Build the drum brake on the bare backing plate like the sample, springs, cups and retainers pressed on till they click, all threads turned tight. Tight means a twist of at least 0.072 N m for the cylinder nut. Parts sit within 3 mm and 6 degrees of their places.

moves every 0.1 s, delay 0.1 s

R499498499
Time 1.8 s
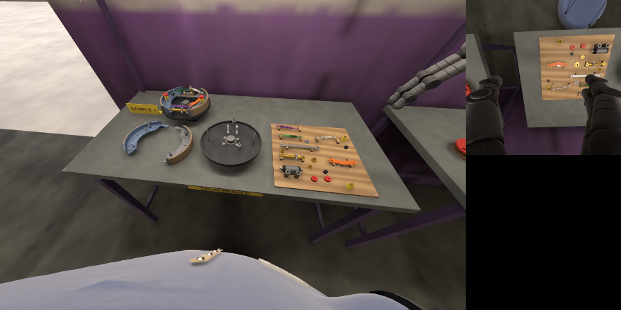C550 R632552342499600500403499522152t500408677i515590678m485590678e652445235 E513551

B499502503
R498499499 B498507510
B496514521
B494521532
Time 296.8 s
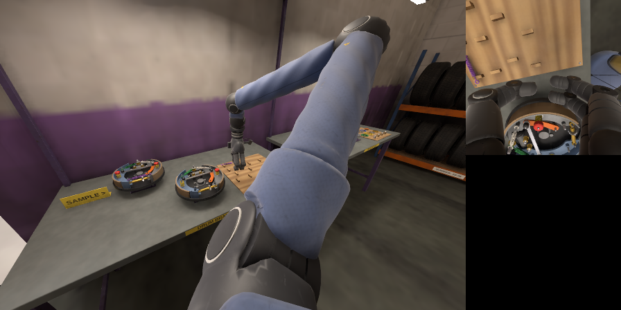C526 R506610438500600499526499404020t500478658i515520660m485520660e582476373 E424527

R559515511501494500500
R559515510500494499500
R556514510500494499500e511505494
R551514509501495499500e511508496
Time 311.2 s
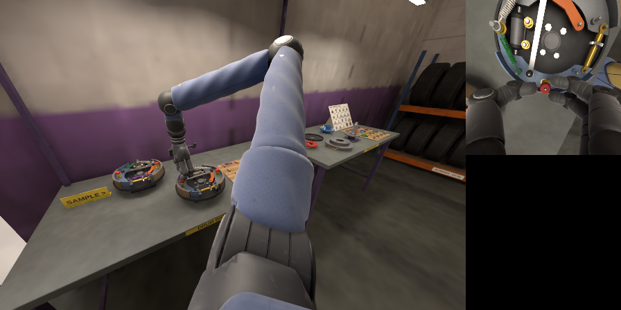C526 R440604414499600499564499423020t500478658i515520660m485520660e544481398 E424527

R534501549501503500500
R536501551501503499500
R537500551501504499500
R536501550501504499500
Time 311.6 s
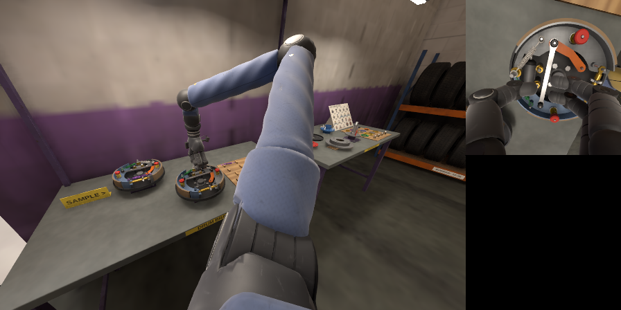C526 R454605436500600498560499420020t500478658i515520660m485520660e550481395 E424527

R536503551502504499500
R536506551502504499500
R536510550501504500500
R535514549501504500500
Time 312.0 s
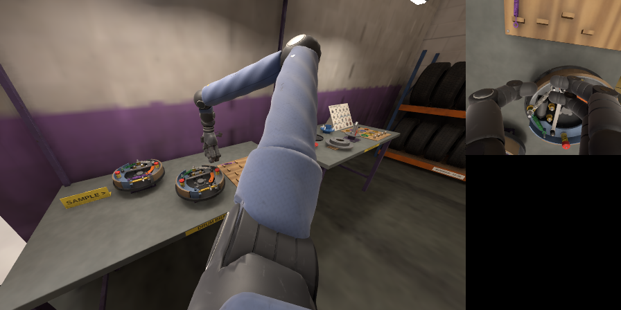C526 R467607455500600498556499417020t500478658i515520660m485520660e552482395 E424527

R535517549501504499500
R534519547502504499500
R532519545502504499500
R530518541
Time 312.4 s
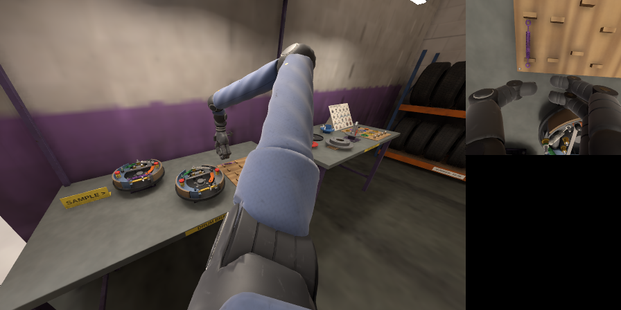C526 R483615479500600498550499414020t500478658i515520660m485520660e550489400 E424527

R525517534501502500500
R520517527
R512516516
R506514507
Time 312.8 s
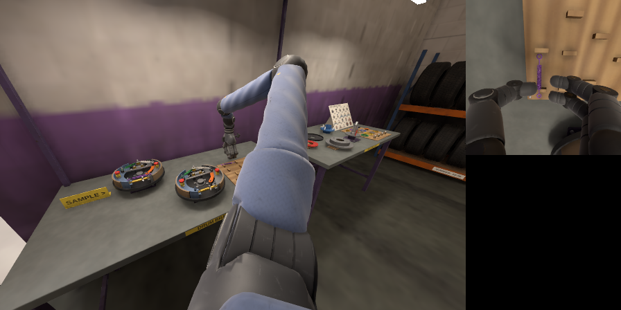C526 R492622492499600498548499412020t500478658i515520660m485520660e547494403 E424527

R502508501
hold
R500498499501501500500
hold
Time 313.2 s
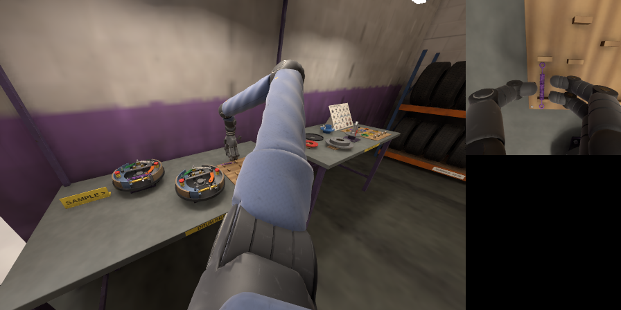C526 R493627494500600499548499412020t500478658i515520660m485520660e547496405 E424527

hold
R497501498498498504500
R494505497495496508500
R496508497496497507500
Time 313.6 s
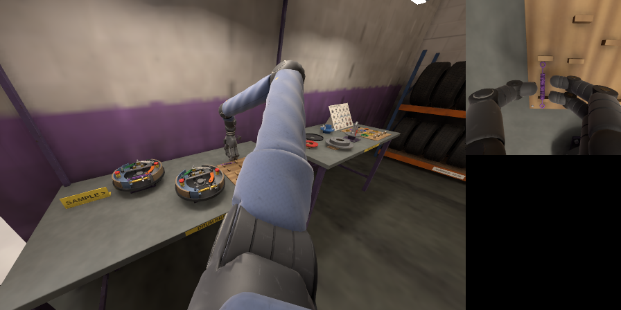C526 R492628494496600497549499413020t500478658i515520660m485520660e548498406 E424527

R499510498
R500512498
R501514498
R501512499
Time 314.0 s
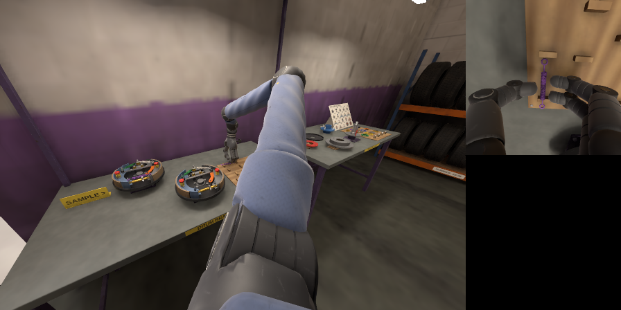C526 R491632494492599494551499414020t500478658i515520660m485520660e549501406 E424527

R501509499
R500506498
R500503498
hold
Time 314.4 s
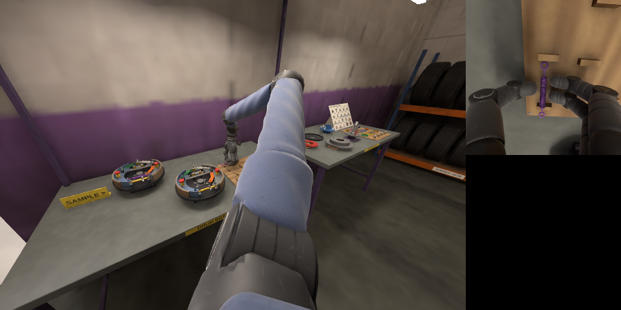C526 R491637494492599494551499414020t500478658i515520660m485520660e549504407 E424527

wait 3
Rt500505501i500495500m500495501
hold
Ri500495500m500495500
Rt500504500i500495500m500494500
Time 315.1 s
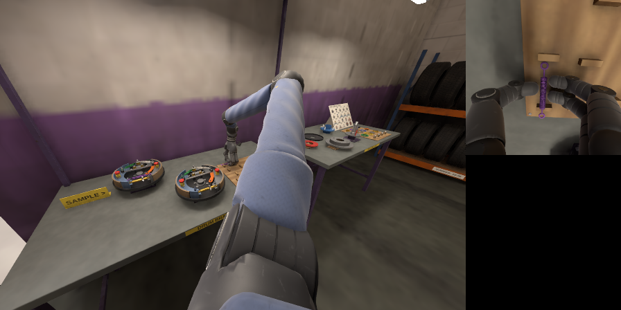C526 R491638494492599494551499414012t500482659i515516660m485517661e549504408 E424527

Ri500495500m500494500
Rt500499500i500495500m500499500
Rt500501498i500499499m500499499
Rt500503497i500499498m500498498
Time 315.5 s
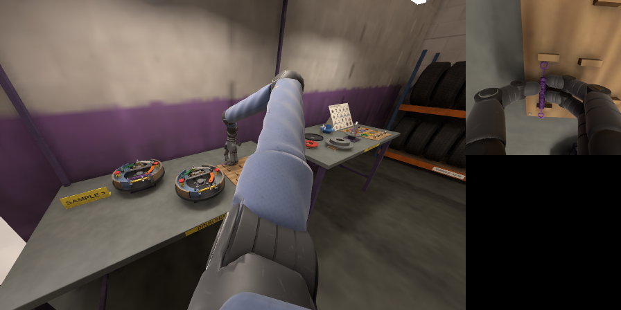C526 R491637494492599494551499414007t500483660i515513661m485513661e549504408 E424527

Rt500505497i500499498m500497498
Ri500498498
Rt500505498i500497499m500496499
hold
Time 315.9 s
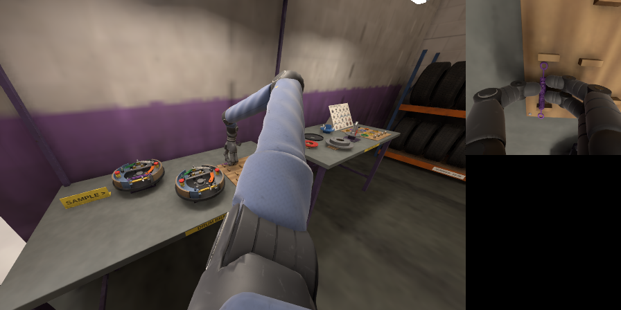C526 R491638494492599494551499414006t500484658i515513660m485513660e549504408 E424527

Ri500496499m500496498
hold
hold
R501489499
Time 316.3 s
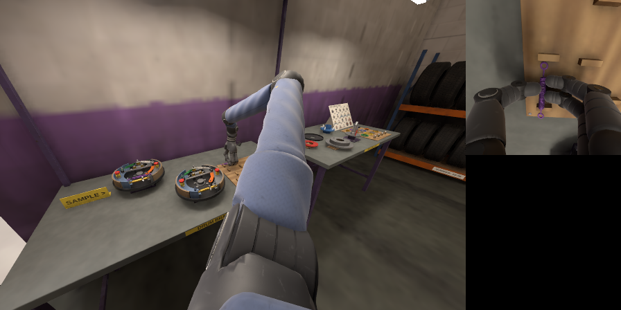C526 R491638494492599494551499414005t500485658i515512660m485512660e549504408 E424527

R500478497
R498468490
R495464480
R491464466
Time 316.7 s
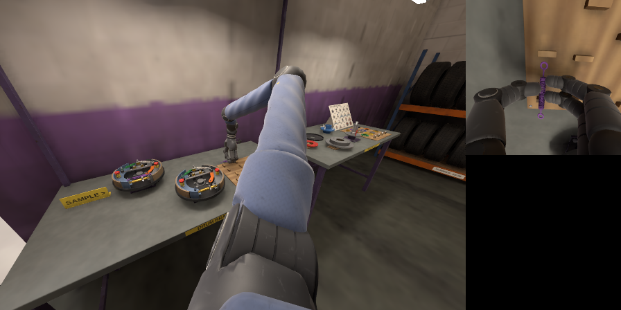C526 R491630492492600494551499414005t500485658i515512660m485512660e550499405 E424527

R487467454500500499500
R485467447501500498500
R484467445
R483470442500500499500
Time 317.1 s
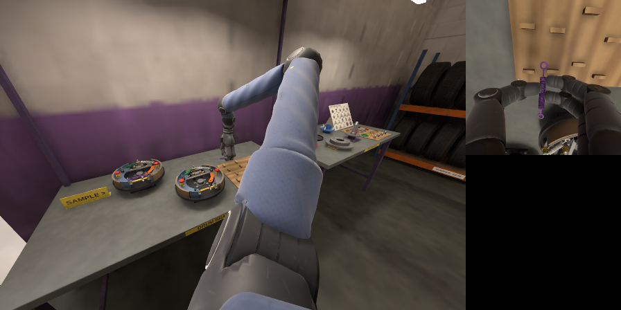C526 R485614472494600497550500414005t500485658i515512660m485512660e559484393 E424527

R483476441500500498500
R483483439500500498500
R482490438499501498500
R482495436e508500496
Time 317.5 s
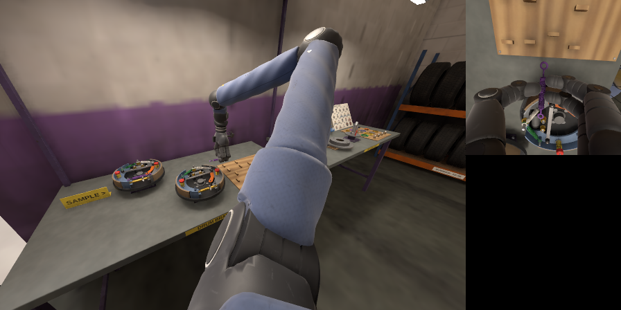C526 R479606450496600499550501414005t500485658i515512660m485512660e564478387 E424527

R482498436500500499500e506503498
R482500439500500499500
R483501442499500499500
R486505452499500499500
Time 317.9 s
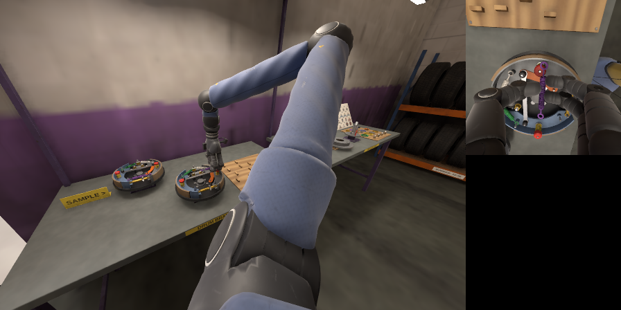C526 R471605424499600500550501413005t500485658i515512660m485512660e567477384 E424527

R489511463
R493516477
R497516489
R500509496
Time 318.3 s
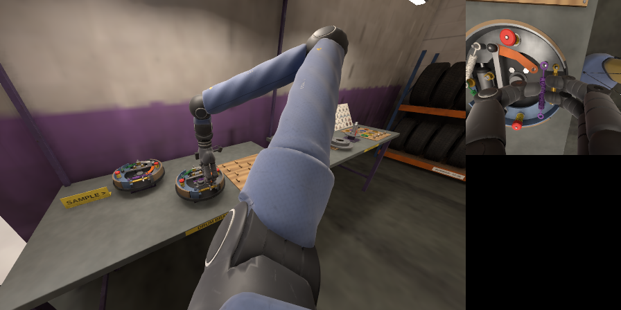C526 R467610408500600500550500413005t500485658i515512660m485512660e565480388 E424527

hold
R501498498
hold
hold
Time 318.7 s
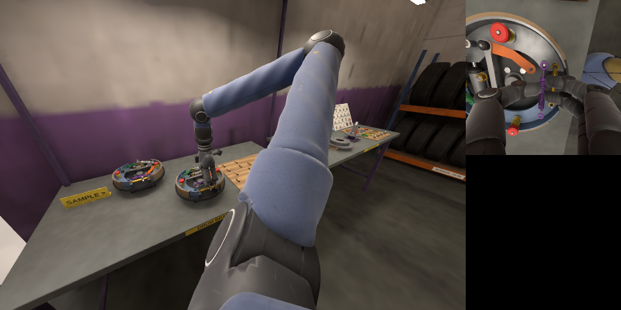C526 R467612408500600499550500413005t500485658i515512660m485512660e565480388 E424527

R500499499500500499500
R500500498501499498500
hold
R501500498501499499500
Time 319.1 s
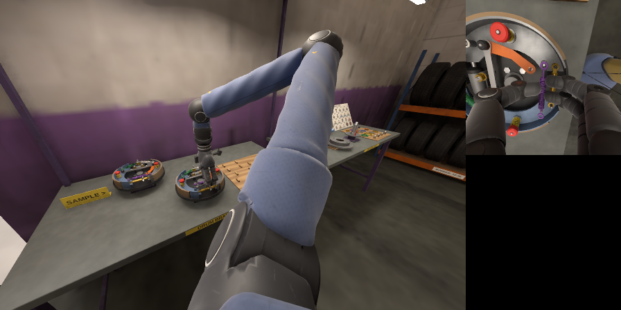C526 R467612408501600500550499413005t500485658i515512660m485512660e563480389 E424527

R501501499501500499500
R501502499
R501503499
R501504498
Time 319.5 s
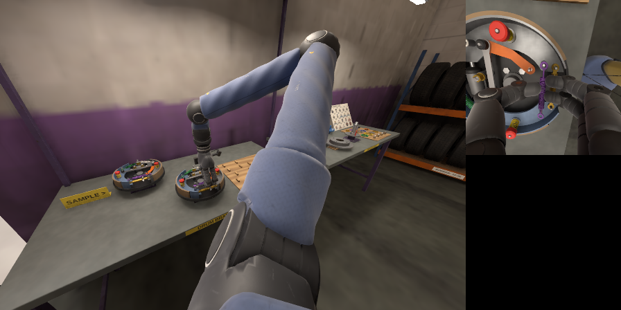C526 R467613408503600501550499414005t500485658i515512660m485512660e562480390 E424527

R501504498
R500503499
R500503499
R501503498
